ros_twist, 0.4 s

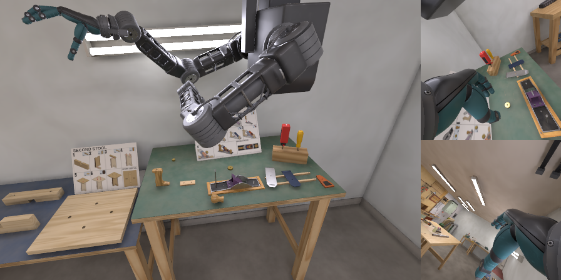R 720 127 699, 75 35 -57, 52 24 82, 96, tips 15 -12 123, 21 106 124, 4 106 125, -13 107 122. L 245 -57 281, -1 4 -100, 97 25 0, 44, tips 15 -17 125, 23 -76 125, 6 -76 125, -10 -40 66. Base. Camera 336 791 680, -7 -88 -47, -99 11 -5

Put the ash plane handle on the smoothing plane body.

right_twist: {linear: {x: 0.000, y: 0.000, z: 0.000}, angular: {x: 0.00, y: 0.00, z: 0.00}}
right_gripper: {position: 0.096}
right_thumb: {thumb_x: 0.000, thumb_y: 0.000, thumb_z: 0.000}
right_index: {index_x: 0.000, index_y: 0.000, index_z: 0.000}
right_middle: {middle_x: 0.000, middle_y: 0.000, middle_z: 0.000}
right_ring: {ring_x: 0.000, ring_y: 0.000, ring_z: 0.000}
left_twist: {linear: {x: 0.195, y: 0.025, z: -0.099}, angular: {x: -0.02, y: 0.01, z: 0.82}}
left_gripper: {position: 0.044}
left_thumb: {thumb_x: 0.000, thumb_y: 0.000, thumb_z: 0.000}
left_index: {index_x: 0.000, index_y: 0.000, index_z: 0.000}
left_middle: {middle_x: 0.000, middle_y: 0.000, middle_z: 0.000}
left_ring: {ring_x: 0.000, ring_y: 0.000, ring_z: 0.000}
cmd_vel: {linear: {x: 0.000, y: 0.000}, angular: {z: 0.000}}
